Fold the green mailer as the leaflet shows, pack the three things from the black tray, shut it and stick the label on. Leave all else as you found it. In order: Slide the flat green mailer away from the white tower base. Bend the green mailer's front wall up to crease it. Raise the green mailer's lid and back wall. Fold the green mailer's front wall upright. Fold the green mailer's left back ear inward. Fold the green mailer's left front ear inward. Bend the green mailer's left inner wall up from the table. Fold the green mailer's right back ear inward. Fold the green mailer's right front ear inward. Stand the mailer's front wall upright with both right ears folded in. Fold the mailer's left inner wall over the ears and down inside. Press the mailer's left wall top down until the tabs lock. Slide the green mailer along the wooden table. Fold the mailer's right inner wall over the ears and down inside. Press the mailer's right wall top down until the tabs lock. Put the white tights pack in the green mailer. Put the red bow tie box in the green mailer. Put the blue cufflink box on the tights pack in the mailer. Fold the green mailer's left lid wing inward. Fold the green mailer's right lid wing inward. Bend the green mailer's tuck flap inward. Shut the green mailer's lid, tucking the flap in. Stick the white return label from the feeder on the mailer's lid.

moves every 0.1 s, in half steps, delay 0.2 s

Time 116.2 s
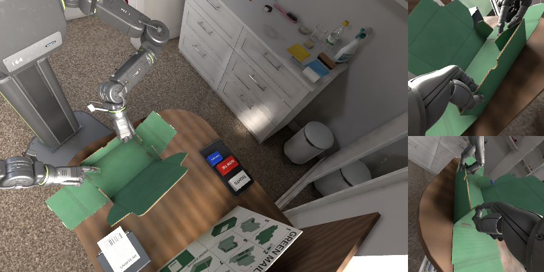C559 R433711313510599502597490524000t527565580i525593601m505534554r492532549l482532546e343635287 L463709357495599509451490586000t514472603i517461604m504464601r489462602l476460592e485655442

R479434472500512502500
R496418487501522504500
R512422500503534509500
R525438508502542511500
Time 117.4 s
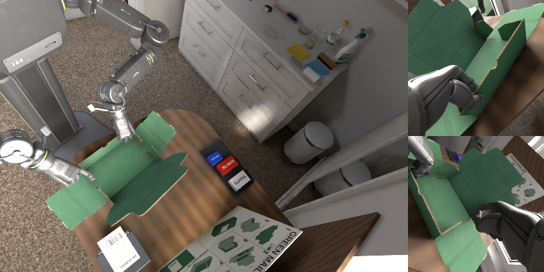C559 R438692311498600502594502465000t527565580i524592602m505534554r492532549l482532546e352630286 L463709357495599509451490586000t514472603i517461604m504464601r489462602l476460592e485655442

hold
R500498500500504502500
hold
hold
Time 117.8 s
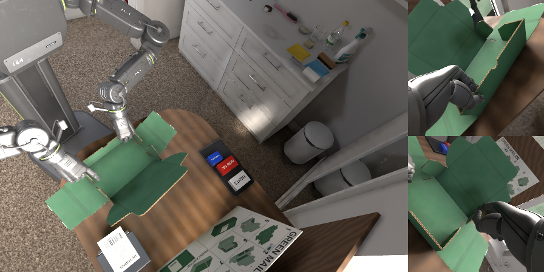C559 R441690313495600503587505452000t527565580i524592602m505534554r492532549l482532546e358628286 L463709357495599509451490586000t514472603i517461604m504464601r489462602l476460592e485655442

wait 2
Rt500494508i499499501m500499505r500499501
Rt497472522i496499501m500501522r500496512l501497504
Rt492448526i494497502m499525546r498510541l501499526
Rt488439516m499545544r498539551l498521543
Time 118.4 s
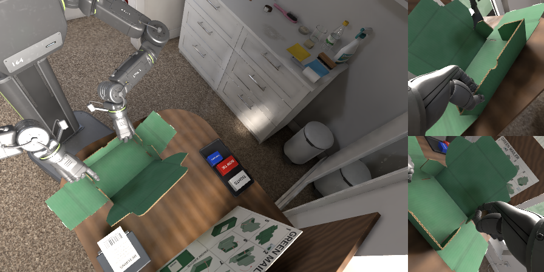C559 R441691313495600502587506452000t527562584i524592603m505533557r492531550l482531546e358628286 L463709357495599509451490586000t514472603i517461604m504464601r489462602l476460592e485655442

Rt488449503i497498501m499553527r497561537l493554535
Rt492470497l494554515
Rt496486497m500518500l498536497
Rr500509498l500514495
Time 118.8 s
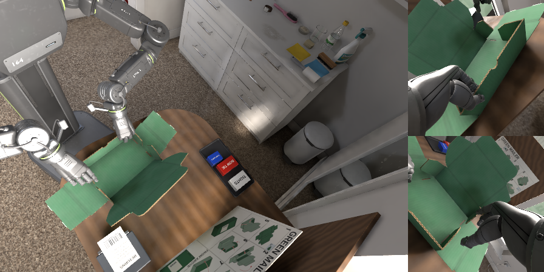C559 R441691313495600502587506452074t515498605i518590604m504579606r489574604l478564592e358628286 L463709357495599509451490586000t514472603i517461604m504464601r489462602l476460592e485655442

R502502498t500504501i500498501m500499500r500500499l501500501
R520506491500506500500t500508501i500495501m500495500r500495500l500498501
R544512479500514500500
R564516469500522498500i500494500m500495500r500494500l500499501
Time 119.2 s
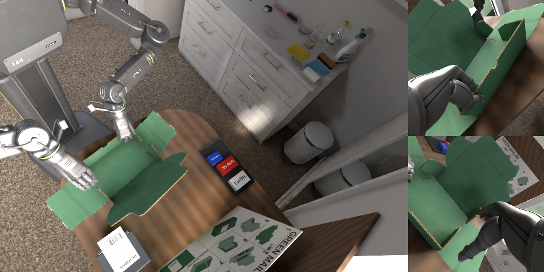C559 R441691313495600502587506452081t513492604i518588604m504588605r489588602l477584588e359629286 L463709357495599509451490586000t514472603i517461604m504464601r489462602l476460592e485655442

R573518464500524498500t500502500i500498500m500499500l500498501
R562528472500520498500t500510501i500494501m500497500
R542538481t500499500i500499500
R520540489498508500500i500499500e529516507
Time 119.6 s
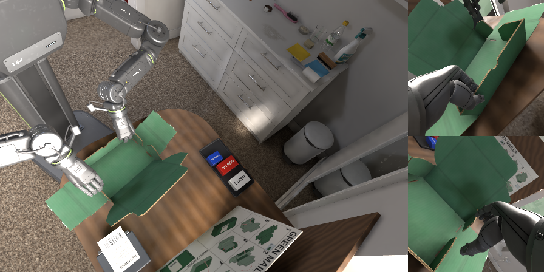C559 R451693308496600503582506442071t513499605i518582605m504583605r489581602l477581589e368630287 L463709357495599509451490586000t514472603i517461604m504464601r489462602l476460592e485655442

R507534497e517514505
R495522503e504506501
R486512512e496506499
R479508517e494502499
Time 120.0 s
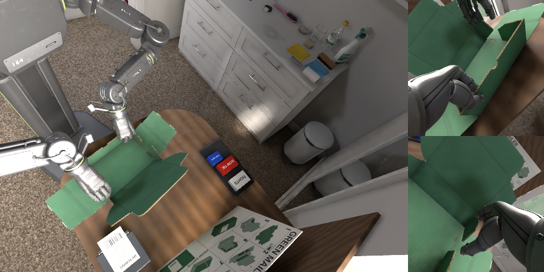C559 R454699306496600503579505439070t513498605i518580605m504581605r489581602l477580590e372633288 L463709357495599509451490586000t514472603i517461604m504464601r489462602l476460592e485655442

R476510518502500500500m500498501
R476510518
R477512516m500498501
R477514516m500498501
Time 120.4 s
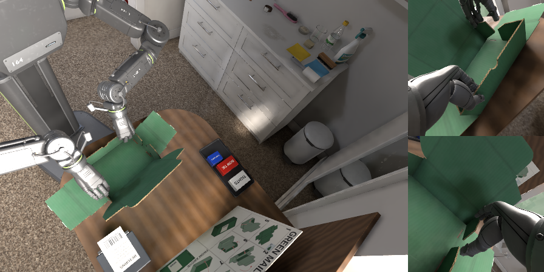C559 R452699308497600502579504439071t513498605i518580605m504582605r489581602l477580590e371633287 L463709357495599509451490586000t514472603i517461604m504464601r489462602l476460592e485655442

R479516517502500500500
R481518515497500495500
R484518511492500488500m499503501
R487520506490500488500
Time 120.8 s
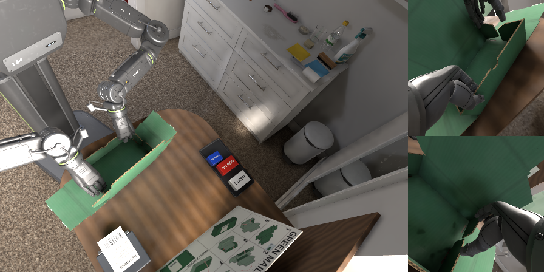C559 R449700311497600502579504439068t513498605i518580605m504578605r489581602l477580590e369634287 L463709357495599509451490586000t514472603i517461604m504464601r489462602l476460592e485655442

R492520501492500490500m500505501
R494520499m500505500
R494520499498500498500m500505500
Rm500505500
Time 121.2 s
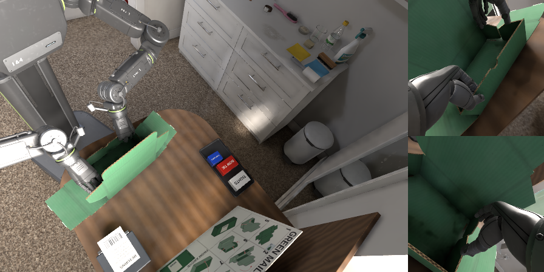C559 R448702312504600497579495439068t512499605i518580605m503578606r489581602l477580590e367636287 L463709357495599509451490586000t514471603i517460605m504463601r489462602l476460592e485655442

hold
hold
Rt502497500 L496506499t501481493i499511495m500501500
L496498499t500497499i500502499
L496496499t500501500i500499500m500499500r500499500l500499500
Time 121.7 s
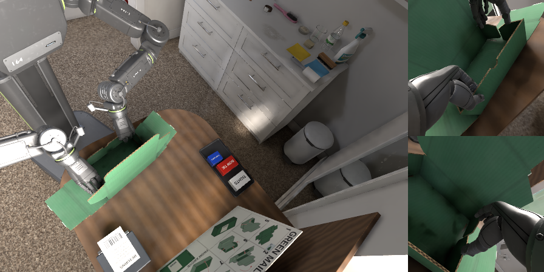C559 R447702312504600497579495438068t512500605i518580605m503581605r489581602l477580590e367636287 L463709357495599509451490586000t514471603i517460605m505463602r489462602l476460592e485655442

Rt502496499m501504500 Lt500502500i501499500m500499500r500498500l500498500
Li500499500m500498500r500497500l500497500
R494520501 L498492500t500502500i500498500m500497500r500497500l500497500
L500454500500502500500t500506500i500489500m501489501r500491500l500491500e513464498
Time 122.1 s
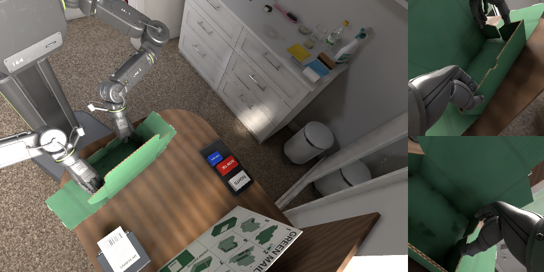C559 R447702312504600497579495438069t512499604i518580605m503580605r489581602l477580590e367636287 L463708357495599509451490587001t514473603i517457605m505461602r489461602l477459592e485655442

Rm500504501 L503416505498506500500t499512501i500481499m500481502r499483500l500483500e519442505
Rt502496500m500504501 L516402515492518497500t499516501i500482499m499480502r500480501l500479501
L528416527486530498500t499511501i500485500m499486502r501486500
L540444536482540497500t499505500m499490501r501490500l501489500
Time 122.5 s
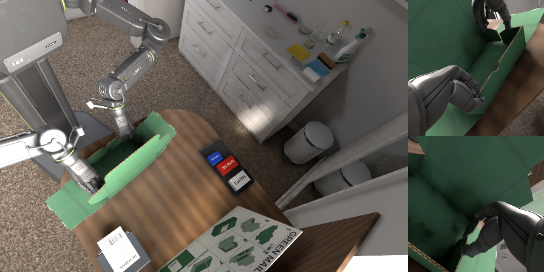C559 R447702312504600497579495438069t512499604i518580605m504581605r489581602l477580590e367636287 L463701357495600508453490588023t513481604i517444605m505447604r489448602l476446592e487648443

Rt502495500 L546464541480544497500t499500500r500493500
L548476541478546496500t500499500i500499500
L548482541478548496500
L548486541480548497500
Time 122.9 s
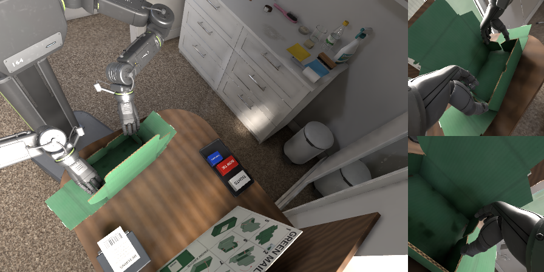C559 R447702312504600497579495438069t512499605i518580605m504581605r489581602l477580590e367636287 L470691362498600500472500596042t512489604i517433605m504434605r490434602l477431592e489643458

Rt503494499 L550488541480548497500
L552488542480546498500
L556488542478546498500
Rm499504501 L557488543478546500500
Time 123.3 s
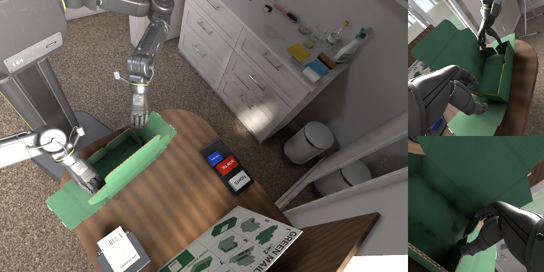C559 R447702312504600497579495439069t512499605i518580605m504581605r489581602l477580590e367636287 L477689369497599489499511599042t513488604i517433605m504434605r489433603l477431592e487640471

L559490545480548500500
Rt503493499 L561494545481548503500
Rt503493498m500504501 L563494546481548503500
L563496546481550505500
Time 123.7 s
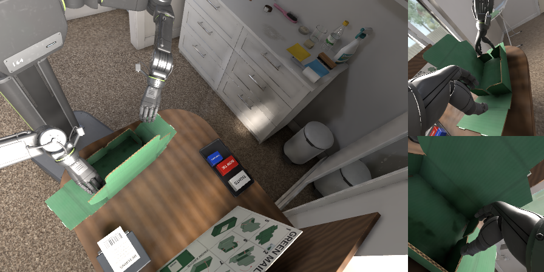C559 R447702312504600497579495439069t512499605i518580605m503581605r489581602l477580590e367636287 L487687375493598479523522595042t513488604i517433605m504434605r489433603l477431592e484641478

Rt504493498 L565500546483550507500
L566516550483548507500e506526468
Rt503493499 L568538555482544509500e510526455
L558568553486534508500e508528455
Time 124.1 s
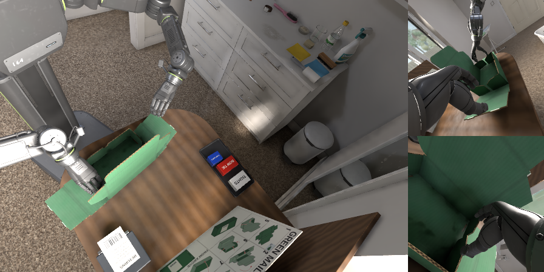C559 R447702312504600497579495439069t513499604i518580605m503581605r489581602l477580590e367636287 L497687383483595473547532583042t513488604i517433605m504434605r489433603l477431592e484645476

Rt502493499 L547592547489524506500
Rm501504500 L527606531
Rt501493499 L511604516
Rm501505500 L501576504
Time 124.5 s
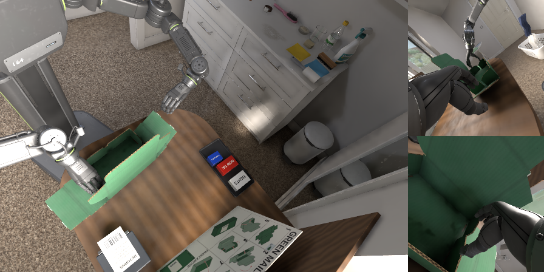C559 R448702312504600497579495438070t514498604i518580605m503580606r489581602l477580590e367636287 L506697391473591469559541570042t513488604i517433605m504434605r489433603l477431592e484651469

hold
Rt501494499 L496516497
Rt501495499m500502501
hold
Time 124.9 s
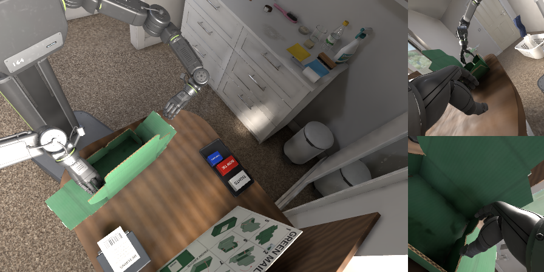C559 R448702312504600497579495438072t514498604i518580605m504583605r489581602l477580590e367636287 L507709392473591469560541569042t513488604i517433605m504434605r489433603l477431592e484655466

Rt500495499m500499501
L494496491
Rt500496500m499499501 L481492478
Rm499499500 L473478469
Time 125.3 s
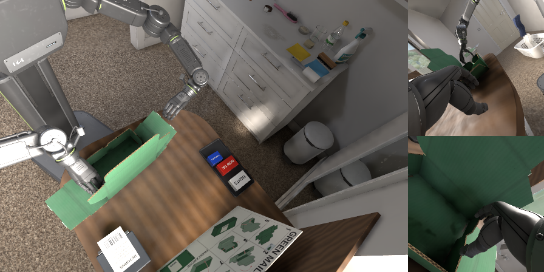C559 R448702312504600497579495438071t513498604i518580605m504583605r489581602l477580590e367636287 L507709392473591469560541569042t513488604i517433605m504434605r489433603l477431592e484655466

Rt500497500m499499500 L468462464e505482505
Rm500499500 L465456459
Rt500497499m500499500 L460464452498502502500
Rm500499500 L455480445
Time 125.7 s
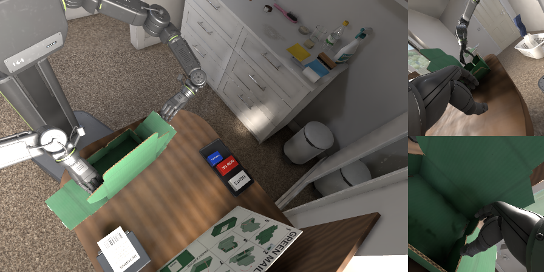C559 R448702312503600497579496438071t513498605i518580605m503582605r489581602l477580590e367636287 L504706388473591469560541569042t513488604i517433605m504434605r489433603l477431592e484653467

Rm500498500 L454492441495500503500m499499500
L452498439495500503500
L452500437495500505500
Rt500498500 L455496435493500505500e501512470
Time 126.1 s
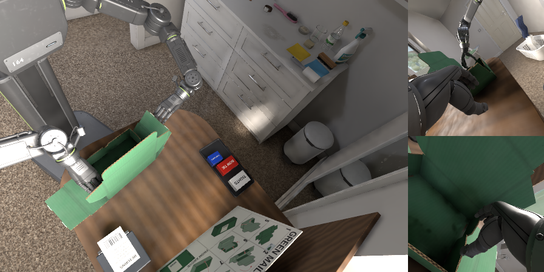C559 R448702312503600498579496438070t513498604i518580605m503581605r489581602l477580590e367636287 L497702380472591468560542568042t513488604i517433605m503434605r489433603l477431592e484654465

Rm501499500 L457494434493500507500e502512464
Rt500499500 L461492434490500508500e501514462
L463492433488500510500e497520459
Rt500500501m500499501 L464496437486500510500e495524459
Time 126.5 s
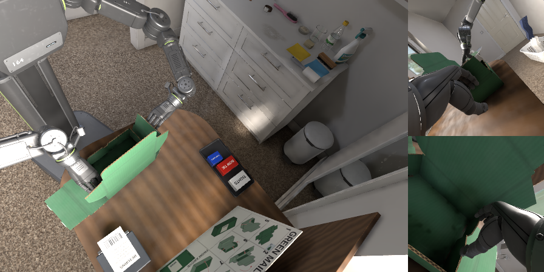C559 R448702312503600498579496438070t513497604i518580605m503580605r489581602l477580590e367636287 L490702370469589465558547566042t513488604i517433605m503434605r489433603l477431592e484656460

L469502446486500510500m501498501
L470506452
Rt501501500 L469510456500500502500
Rm500501500 L468512460510500492500i500494501m500495501
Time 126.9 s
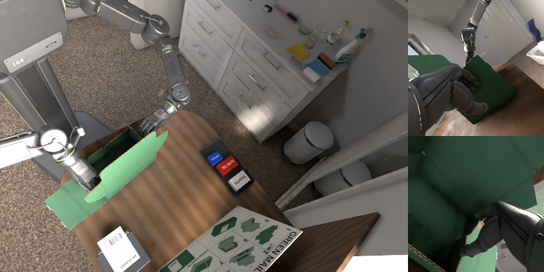C559 R448702312503600497579496438070t511497604i518580605m503580605r489581602l477580590e367636287 L485701360464584459556554563039t513488604i517437605m503436605r489433603l477431592e483660454

Rt505502501 L471514467522500481500i500492501m500493501
Rt507503501 L478516476531500473500i501491501
Rt507504501m501501501 L485516483536500470500m499495501
Rt507504501 L490518488538500466500i500501500e520444469
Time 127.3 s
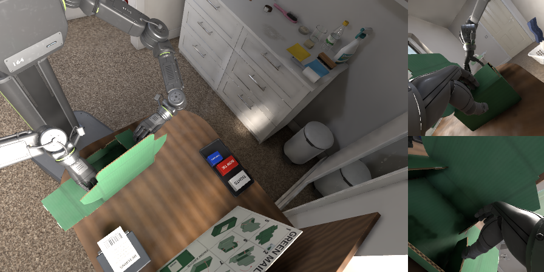C559 R447702312503600497579496439072t509496604i518580605m503580605r489581602l477580590e367636287 L480703355468587464558549566042t513488604i517433605m504434605r489433603l477431592e484658450

Rt507505501 L492520490540500467500m499498502e519438461
Rt507505501 L494520491541500465500
Rt507506501 L495522493541498465500i500502500m500502501
L495524493541498465500
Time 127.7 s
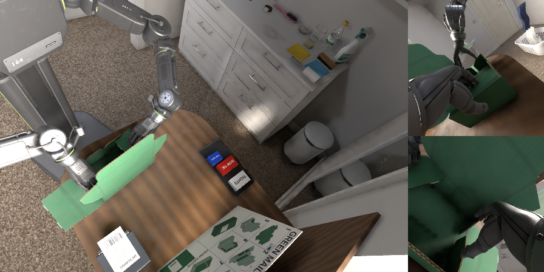C559 R447702312503600497579496439072t512496604i518580605m504580606r489581602l477580590e367636287 L479705354484597482564524573045t513488604i518432605m503429606r489433603l477431592e487649445

Rt505507502m500502500 L495526493541500465500m501503500
Rt504508502 L499526496533500471500t500495500i500500501m501501499r500505500l500503500
Rm499502500 L500522498522500481500
Rt503509502 L504520503r500503500
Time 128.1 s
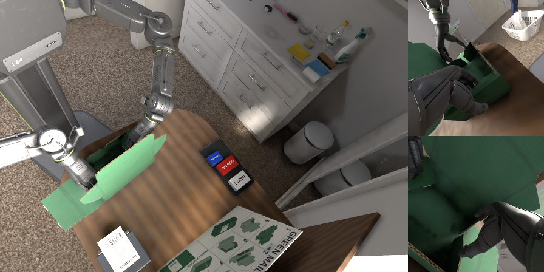C559 R447702312503600497579496439072t514495604i518580605m504580606r489581602l477580590e367636287 L478709353503600504566495575044t513488604i518433605m503431606r489433603l477431592e488642436

L505520505502500498500t500496500r500499500l500503500
Rt502510501 L507522507498500502500t500496500i500500499
Rt500506501i500498500m500499500 L507522507495500505500l500503500
Rt499511501i500495500m500498500 L507520507493500507500t500496500l500503500
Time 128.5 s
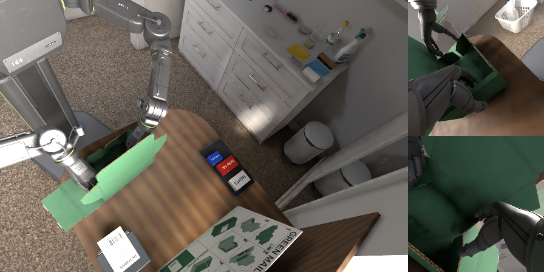C559 R447702312503600498579496439072t514496605i518580605m503580605r489581602l477580590e367636287 L479712354509599510566487574038t513483604i518432606m504431605r489435602l477435592e487642434

Rt500517502i500492501m500496500 L505516507490500508500
Rt501515501i500495500 L505512507488500508500t500497500l500503500
Rt503511501i500500501m500499500 L507508507486500512500t500497500l500498500
Rt504508501i500503500 L507506507483500513500t500497500
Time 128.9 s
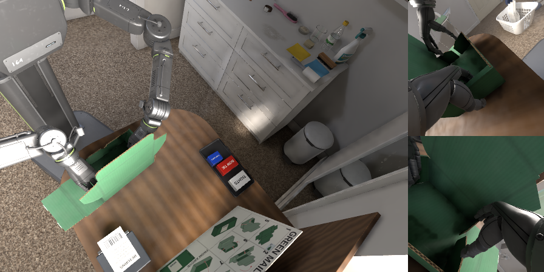C559 R447702312502600498579497439067t509497604i518574606m503579605r489581602l477580590e367636287 L480715354505600506566493575034t513478604i518432605m504431605r489434602l477438592e487645437

Rt505505501i500504500m500501500 L507502507483500517500t500497500e497522526
Rt505503501i500503499 L507502507483498515500t500497500l500498500
Rt504501501m500503501 L507502507485498514500r500501500
Rt501496499i500503499m501505502 L505502507t499497500l500498500
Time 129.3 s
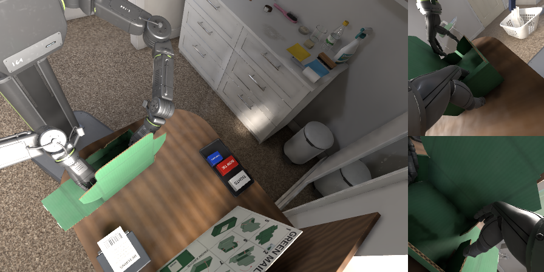C559 R447703312503600497579496439062t510502605i518577606m503576604r489581602l477580590e367637287 L481715355497600497566504575031t513475604i518432605m504431605r489433603l477435592e487649441

Ri500503500m501507502 L505502505493500505500t499497500r500501499l500498500
Rm501508502 L504500503t500497500
Lt500497500r500501499l500499500
Rm500509502 Lt500497500r500501500l500499500
